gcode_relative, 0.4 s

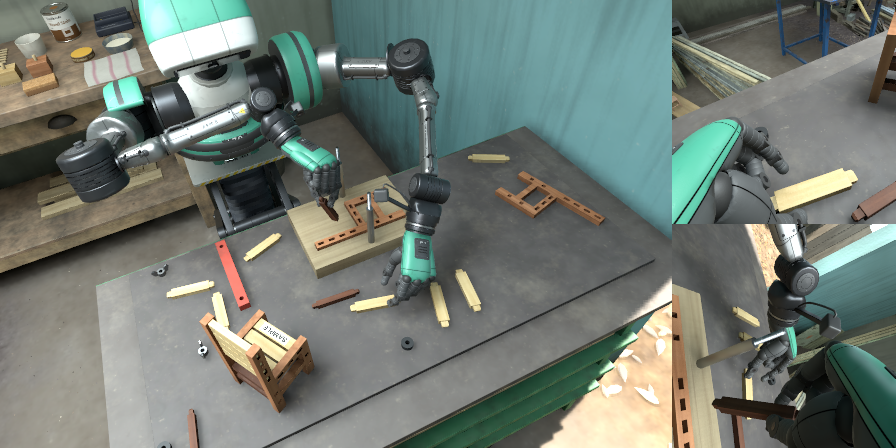R 486 106 188, 39 -16 -91, 69 70 17, 0, tips 16 38 124, 16 60 125, 7 45 62, -10 43 56, -22 42 51. L 656 162 52, -12 -48 -87, -97 23 0, 22, tips 15 -21 124, 15 -73 125, 6 -44 75, -10 -40 66, -21 -39 60. Base. Camera 1126 -80 843, -64 21 -74, 40 91 -9

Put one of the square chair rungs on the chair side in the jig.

T1 G91 G1 X-9.6 Y73.7 Z-12.5 A-12.4 B-7.7 C25.1 S0.0
T2 G91 G1 X0.0 Y0.0 Z0.0 A0.0 B0.0 C0.0 S22.4
